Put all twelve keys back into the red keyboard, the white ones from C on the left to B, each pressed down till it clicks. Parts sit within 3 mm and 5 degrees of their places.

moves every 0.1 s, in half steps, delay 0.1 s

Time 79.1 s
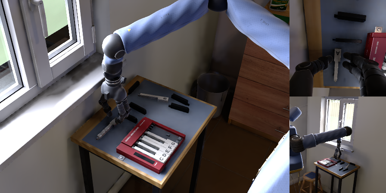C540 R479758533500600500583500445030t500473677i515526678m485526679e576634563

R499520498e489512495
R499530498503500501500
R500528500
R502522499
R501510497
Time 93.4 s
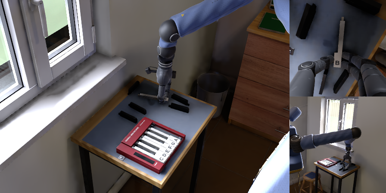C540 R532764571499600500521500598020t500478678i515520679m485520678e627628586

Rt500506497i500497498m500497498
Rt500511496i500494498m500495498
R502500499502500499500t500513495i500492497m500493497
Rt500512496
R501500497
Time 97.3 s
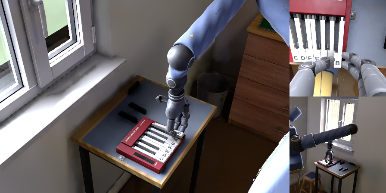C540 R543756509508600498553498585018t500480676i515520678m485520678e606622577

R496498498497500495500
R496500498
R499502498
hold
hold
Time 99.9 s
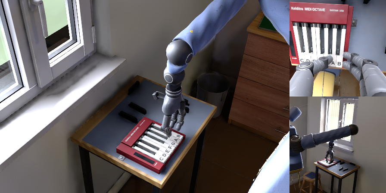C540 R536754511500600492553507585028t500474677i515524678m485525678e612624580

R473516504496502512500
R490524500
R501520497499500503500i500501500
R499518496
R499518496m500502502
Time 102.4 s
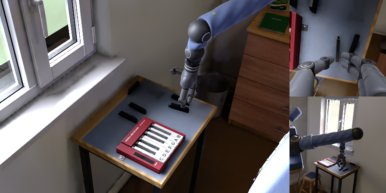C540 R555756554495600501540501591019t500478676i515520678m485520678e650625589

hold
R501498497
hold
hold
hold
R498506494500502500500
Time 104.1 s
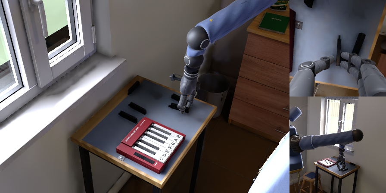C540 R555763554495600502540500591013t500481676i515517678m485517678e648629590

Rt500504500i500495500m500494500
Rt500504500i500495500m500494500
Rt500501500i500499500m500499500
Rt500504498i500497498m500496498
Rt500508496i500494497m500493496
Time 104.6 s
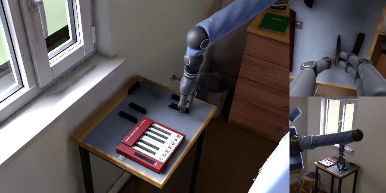C540 R555763554495600502540500591008t500483677i515514679m485513679e648629590

Rt500511495i500492496m500491496
Rt500510496m500492497
Ri500492497
hold
hold
R501480497e502488496
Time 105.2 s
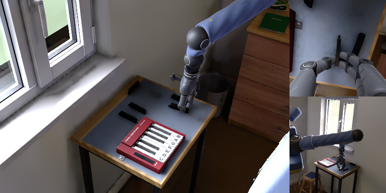C540 R555763554495600502540500591007t500484676i515513678m485513678e648629590

R498458494
R493428486
R485414471499502498500
R463438438496504498500e457464483
R444476407492504496500e418482483
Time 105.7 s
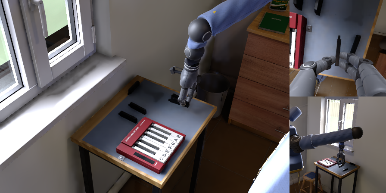C540 R553748549495600502541501591007t500484676i515513678m485513678e645620587

R433496391491504497500e397498480
R433500391491506497500e404504483
R436500391490506500500e406510479
R438500392490506500500e408512475
R438500392491506497500
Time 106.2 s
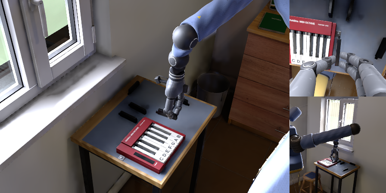C540 R535747522497600494546506589007t500484676i515513678m485513678e617619581

R436500391491504497500
R438500395490504500500
R444500400490504500500e421520466
R453506421493504500500e438514472
R468512442496504501500e452520479
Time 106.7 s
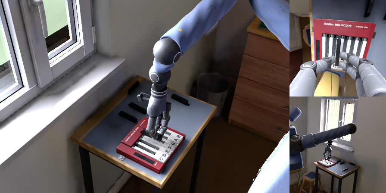C540 R519748495500599487550512586007t500484676i515513678m485513678e594622571

R483516468
R494514487
R499508498498500501500
hold
R501498497
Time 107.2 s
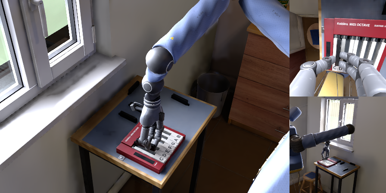C540 R516752489499599485551513585007t500484676i515513678m485513678e590626570

hold
hold
hold
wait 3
R502498499
hold
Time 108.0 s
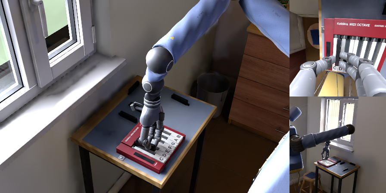C540 R516752489499599485551514585007t500484676i515513678m485513678e590626570

hold
hold
R502504499498500501500
R503508498498500504500
R504508499498502504500
R503506501497502502500
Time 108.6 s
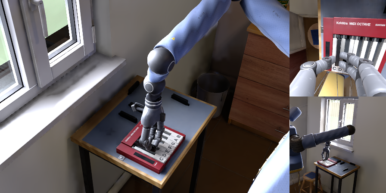C540 R517753489497599483551516584007t500484676i515513678m485513678e592628572

R501504502498500501500
R501500502503498498500
R498500497510498493500
R494502492518498490500
R492504488521498488500
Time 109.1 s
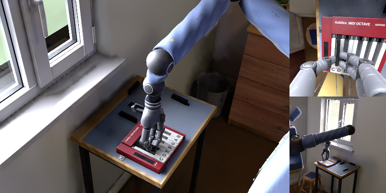C540 R516755490501599489551509586007t500484676i515513678m485513678e586626568

R494504487520498486500
R496504491513498491500
R498502494508498497500
R500502500504500499500
R501502497502500499500
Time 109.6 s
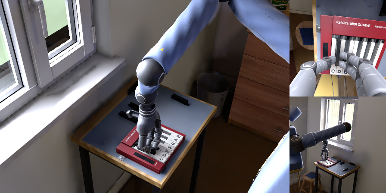C540 R516756489508600499550497587006t500484676i515513678m485513678e576623559

R499502496
hold
R499498498
hold
Rt500507497i500495498m500493497
Rt500502499i500498499m500498499
Rt500499500i500501500m500501500
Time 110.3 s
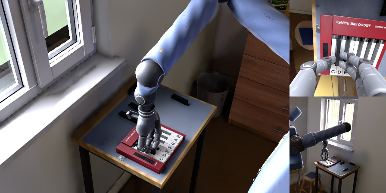C540 R515756489508600499550497587007t500484676i515513678m485513678e576623559

Rt500498500i500502500m500502500
Rt500497500i500503500m500503500
Rt500497500i500503500m500503500
Ri500504500m500505500
hold
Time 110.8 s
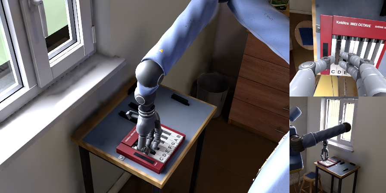C540 R515756489508600499550497587015t500480676i515517678m485517678e576623559

hold
hold
hold
hold
R501486497
R499474498498500501500
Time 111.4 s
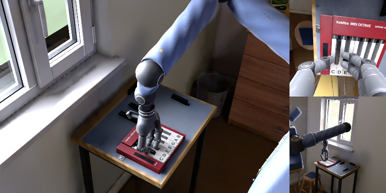C540 R515756489508600499550497587018t500479676i515519678m485520678e576623559

R489472498494502509500
R478482496490504517500
R474496498487506521500
R474506498488506518500e538528537
R484516498492504513500
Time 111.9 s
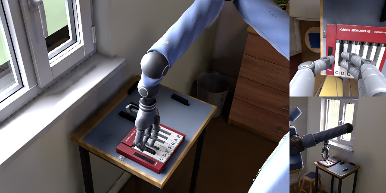C540 R510753488495599491552511585018t500479676i515519678m485520678e584625566

R496522501
R503520501
R502520499500500500500
Ri500504502
Ri500505503m500505503
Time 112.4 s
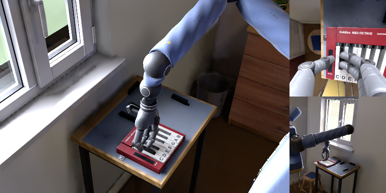C540 R510755489493599490553512584014t500479676i515516676m485516676e586627568

R499518496i500506504m500506504
Ri500507504m500507504
R499514496i500509505m500508505
R498502494t500499500i500510505m500509505
R495484496i500510505m500509505
R490468521500500500500i500509503m500508503
R487456552504500499500i500503500m500503500
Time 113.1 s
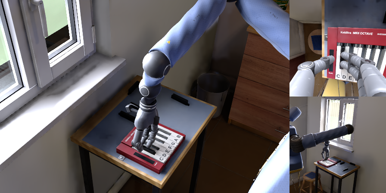C540 R508751491493599490553512584024t500478676i515525681m485524681e587625568

R480468581507502500500i500497498m500497498e526474506
R475492602509502499500i500495498m500496498e523486509
R473506613509504496500m500496498e516498509
R471508614511504498500m500498499e509502506
R472508608511502498500e505500504
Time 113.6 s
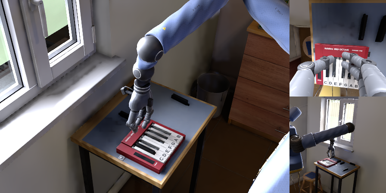C540 R503749515495600496555506583020t500478676i515521679m485521678e593621570

R474508600512502499500
R479516580
R486526553507502500500
R494524526
R498516504
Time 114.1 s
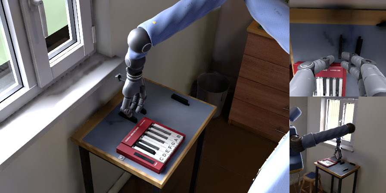C540 R497754537496600502556500583020t500478676i515521679m485521678e592623571

R501506497
hold
R501498497
hold
hold
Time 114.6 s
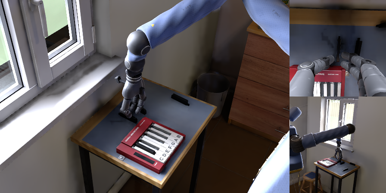C540 R497755537496600503556500583020t500478676i515521679m485521678e592624571

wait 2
R501508497
R499518498
R499526498
R499526498
R501520497
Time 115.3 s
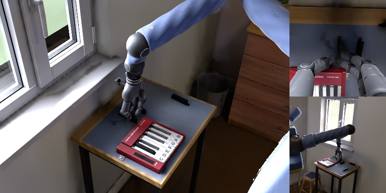C540 R497760537496600503556500583020t500478676i515521679m485521678e591628571

R501510497
R501502497
hold
hold
Rt500504500i500494499m500495500
hold
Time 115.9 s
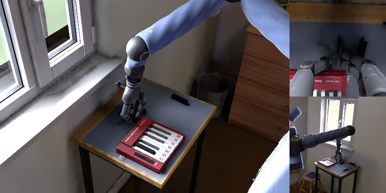C540 R497762537496600503556500583020t500478676i515521679m485520678e591629571

Rt500504500i500494499m500495500
Rt500504500i500495500m500495500
Rt500504500i500496500m500495500
Rt500499500i500501500m500498500
Rt500503499i500498499m500497499
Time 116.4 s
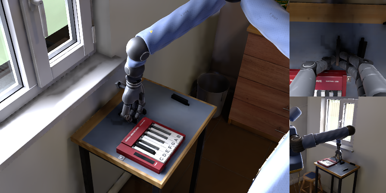C540 R497762537496600503556500583008t500483677i515514678m485514679e591629571

Rt500508496i500494497m500495497
Rt500511496i500492497m500493497
Rm500493497
Ri500492497m500492497
hold
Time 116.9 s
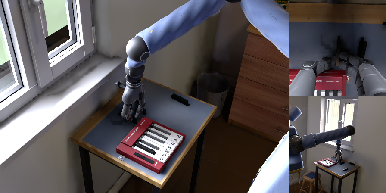C540 R497762537496600503556500583006t500485676i515514678m485514678e591629571

hold
R501482497
R501462497
R506432491e517460496
R517418479497498499500e524452496
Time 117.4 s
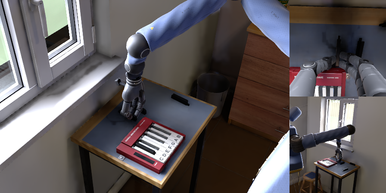C540 R498753536495600503556500583006t500485676i515514678m485513678e593624571

R539438451492498498500e533466506
R561474427488498496500e533496516
R572496414488498496500e532512522
R574502413486498497500e532516522
R574502413486498497500
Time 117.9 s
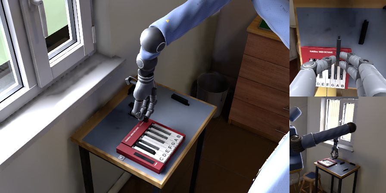C540 R513747519497600494555507584006t500485676i515514678m485513678e602620574

R569504417488498496500
R555510431488498496500
R539516451491498497500
R521518474
R508514487
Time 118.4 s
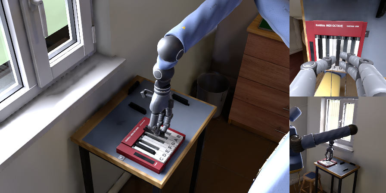C540 R526751504498599486553512584006t500485676i515514678m485513678e605624578

R501508494
hold
hold
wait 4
R499502498498500501500
R497508499496500501500
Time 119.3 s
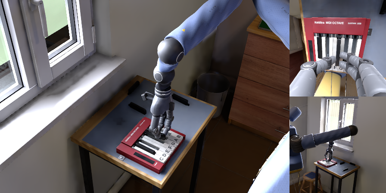C540 R526752503498599485554513583006t500485676i515514678m485513678e605626578

R498508501494502502500
R500506500e514508510
R503504501
R502502499504498499500
R499502496511498495500
